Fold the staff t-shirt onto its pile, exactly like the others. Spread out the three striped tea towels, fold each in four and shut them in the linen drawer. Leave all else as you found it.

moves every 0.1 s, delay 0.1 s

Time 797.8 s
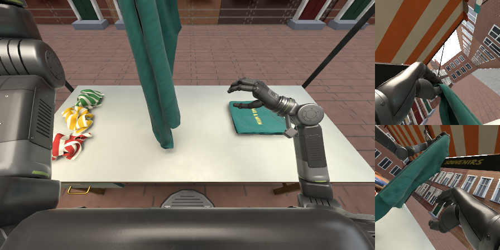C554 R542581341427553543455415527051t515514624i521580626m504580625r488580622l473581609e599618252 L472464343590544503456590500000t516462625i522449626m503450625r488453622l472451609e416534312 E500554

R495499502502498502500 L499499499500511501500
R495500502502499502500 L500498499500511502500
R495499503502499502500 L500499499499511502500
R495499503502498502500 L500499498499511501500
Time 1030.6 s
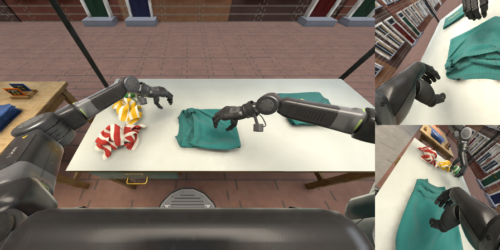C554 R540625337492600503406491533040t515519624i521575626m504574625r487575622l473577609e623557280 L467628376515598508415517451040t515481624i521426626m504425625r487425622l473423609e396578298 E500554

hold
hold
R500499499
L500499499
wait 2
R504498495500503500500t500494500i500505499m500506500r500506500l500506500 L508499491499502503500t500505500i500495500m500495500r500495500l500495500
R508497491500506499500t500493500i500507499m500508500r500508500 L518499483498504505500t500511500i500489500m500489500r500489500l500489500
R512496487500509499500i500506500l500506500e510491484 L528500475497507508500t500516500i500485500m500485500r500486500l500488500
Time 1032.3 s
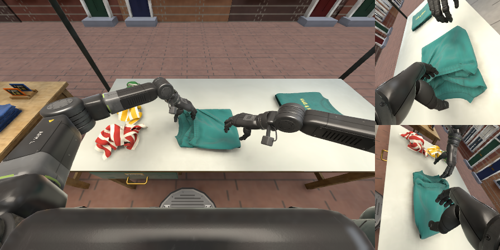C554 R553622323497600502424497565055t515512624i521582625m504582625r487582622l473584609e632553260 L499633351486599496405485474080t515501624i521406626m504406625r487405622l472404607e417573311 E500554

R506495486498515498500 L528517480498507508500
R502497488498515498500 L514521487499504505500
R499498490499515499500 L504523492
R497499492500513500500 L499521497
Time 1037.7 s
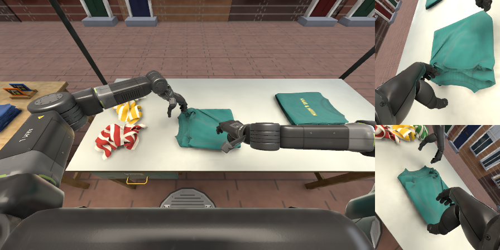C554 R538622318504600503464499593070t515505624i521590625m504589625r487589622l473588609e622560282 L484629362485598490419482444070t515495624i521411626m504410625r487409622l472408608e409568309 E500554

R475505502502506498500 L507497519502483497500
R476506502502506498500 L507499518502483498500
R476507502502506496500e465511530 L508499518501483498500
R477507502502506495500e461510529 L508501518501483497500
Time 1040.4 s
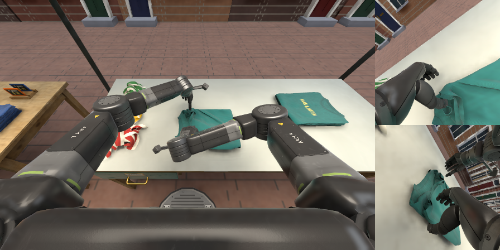C554 R502641326531595510496490599070t515504624i521590625m504589625r487589622l473588609e564582311 L502640391510599493500493400070t515496624i521411626m504411625r487410622l472408608e442575314 E500554

R501504499 L500504499
R501510498 L500511499
R502516498 L501517499
R502519498 L501521500
R503521498e500508497 L501522500
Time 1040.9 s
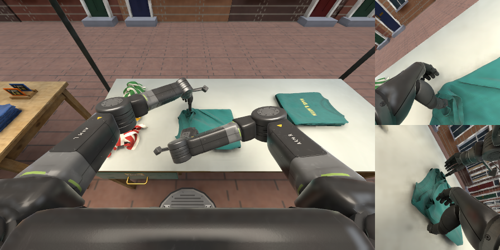C554 R503646325531595510496490599070t515504624i521590625m504589625r487589622l473588609e565585310 L503645391511599492500492400070t515496624i521411626m504411625r487410622l472408608e445578313 E500554

R503520498e500507497 L501522500
R502516498e500506497 L501517499501500500500
R501511498 L500512499
R501506498 L500506499
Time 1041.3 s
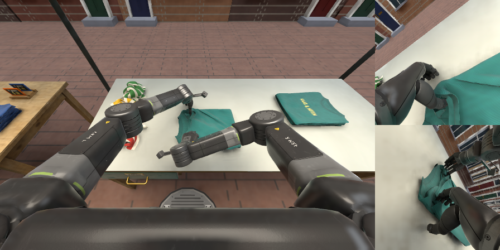C554 R504653325531595510496490599070t515504624i521590625m504589625r487589622l473588609e564587309 L503653391510599493500493400070t515496624i521411626m504411625r487410622l472408608e448581312 E500554

Ri500499500
R501501499
hold
Rt501499501i500498500
Rt501505500i500496500m500497500r500496500l499499500 Lt500497500i500502500m500503501r500502500l500505501
R501501500t501506500i500494500m500495500r500495500l499498500 L500501498t500495500i500504500m500505501r500504500l500507501
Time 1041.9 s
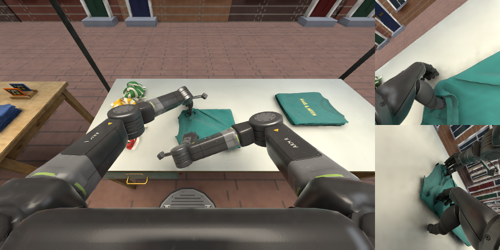C554 R504654325531595511496490599070t514504624i521590625m504589625r487589622l473588609e565588309 L503654392510599494500494400070t515496624i521411626m504411625r487410622l472408608e449582312 E500554

R501502501t501505500i500494500m500495500r500495500l499499499 L500501496i500504500m500505500r500504500l500506500
R501501502t501506500i500494500m500495500r500495500 L499501495t500495500i500504500m500505500r500504500l500504500
R501501502i500494500m500495500r500495500l499503498 L499501495t500495500i500504500m500505500r500505500l500504500
R501501502t501505500i500494500m500495500r500495500l499503498 L499501496t500495500i500504500m500505500r500505500l500505500
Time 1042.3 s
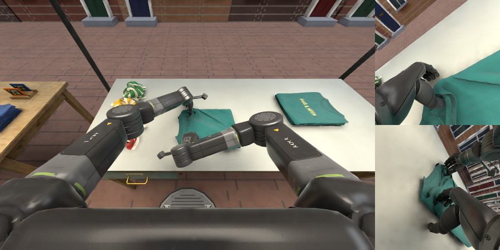C554 R504654326531595511496490599062t514508624i521587625m504584625r487583622l473583611e565588309 L503654391510599494500494400062t515492624i521415626m504416625r487414622l472416609e448582312 E500554

R500502502t500505500i500494500m500495500r500495500l499508498 L499501496t500495500i500505500m500505500r500505500l500505500
R501502502t500505500i500494500m500495500r500495500 L500501496t500495500i500505500m500505500r500505500l500505500
R501502501i500494500m500495500r500495500 L500501496t500495500i500505500m500505500r500505500l500505500
R501502501t501504500m500495500r500495500 L499501496t500495500i500505500m500505500r500505500l500505500
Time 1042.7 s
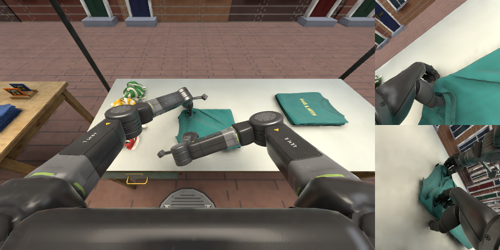C554 R504654327531595511496490599049t514515624i521582625m504577625r487576622l472589609e565587309 L503654390510599493500493400051t515487624i521422626m504422625r487421622l472423609e447582312 E500554

R501502501t501504500i500495500m500495500r500495500 L499500496t500495500i500506500m500504500r500506500l500505500
R501502502t501504500i500495500m500495500r500495500 L499500496t500495500i500506500m500504500r500506500l500505500
Rt500503500m500495500r500495500 L499501496t500495500i500506500m500504500r500506500l500505500
R501502501t500503500i501496500m500495500r500495500 L500501496t500495500i500506500m500504500r500506500l500505500
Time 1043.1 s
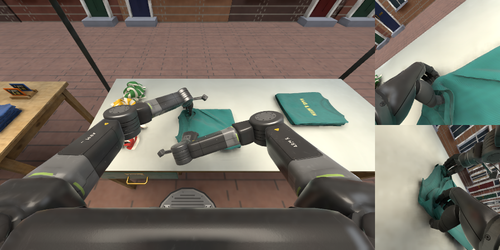C554 R504654328531595511496489599041t515519624i520578625m504572625r487571622l472591609e565587309 L503654389511599493500493400041t515483624i521428626m504427625r487427622l472429609e446583312 E500554

R502502501t500503500i501496501m500495500r500495500 L500501496t500495500i500506500m500504500r500506500l500505500
R502502502t500503500m500495500r500495500 L499501496t500495500i500506500m500504500r500506500l500505500
Rt500503500i500496500m500495500r500495500 L499501496t500495500i500506500m500504500r500506500l500505500
R501503501t500503500i500495500m500495500r500495500 L500501496t500495500i500507499m500504500r500506500l500505500
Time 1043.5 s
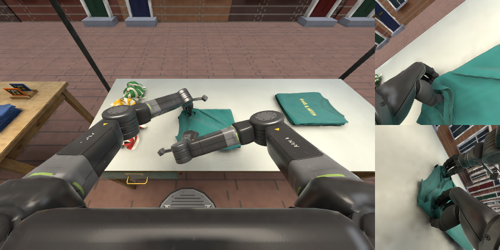C554 R504654330531595511496489599032t515522624i521573625m504565625r487564622l472591609e565587309 L503654387511599493500493400029t515479624i521436626m504433625r487436622l472436609e444583312 E500554

R501503502t500503500m500495500r500495500 L500501496t500494500i500507499m500504500r500506500l500505500
Rt500503500m500495499r500495500 L499501496t500494500i500506500m500504501r500506499l500505500
R502503501t500504500i501496500m500495499r500495500 L499502496t500494500i500505500m500504500r500506499l500506500
R502503501t500504500m500495500r500495500 L499502496t500493500i500506500m500505500r500506500l501506500
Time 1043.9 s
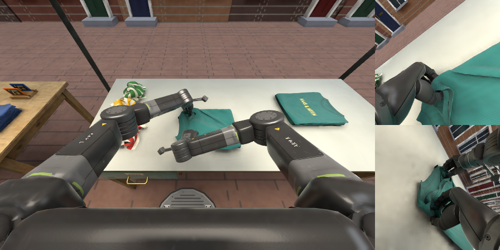C554 R504654331531595511496489599025t515525624i520569625m504560625r487558622l472591609e565587309 L503654386511599493500493400021t515475625i521442626m504437625r487442622l472442609e443583312 E500554

R502503501t500504500i501497500m500496500r500495500 L499502496t500492500i500507500m500506500r500505500l501506500
R501504501t500504500i500497501m500495500r500494500 L499502496t500492499i500507499r500505500l501506500
R501504501t500505500m500495500r500494500 L499502496t500496499i500508498m500506500r500506500l500504500
Rt500505500i500497501m500495500r500495500 Lm500506499
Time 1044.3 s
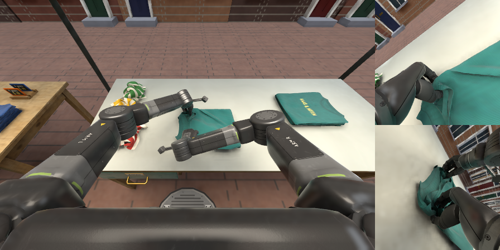C554 R504654332531595512496489599017t515528625i521565625m504555625r487551622l472591609e565586310 L503654385511599493500493400011t515470625i522447626m504443626r487449622l473450610e442583312 E500554

R502504499t500506500i501496501m500494500 Lt500498499i499503499m500506499
Rt501506499i501495500m500494499 Lm500506499
Rt501508499i501494500m500494499 Lm500506499
Rt501510498i500495499m500496498r500502500 Lt500495499m500504499
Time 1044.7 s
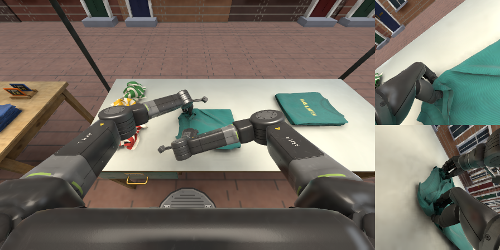C554 R504654332531595512496489599012t514530625i521562626m504551627r487547622l472591609e565586310 L503654385511599493499493400009t515472625i521449626m504447626r487452622l472451609e442583312 E500554

Rt502522493i499489496m500493496l500499500 Lt501483496i499509497m500504498
Rt504533486i499483493m501489494r500501500 Lt503472491i498515494m501507496
Rt505533485i499483493r500499500l500498501 Lt504465486i498519492m501509495
Rl500497501 L499502498
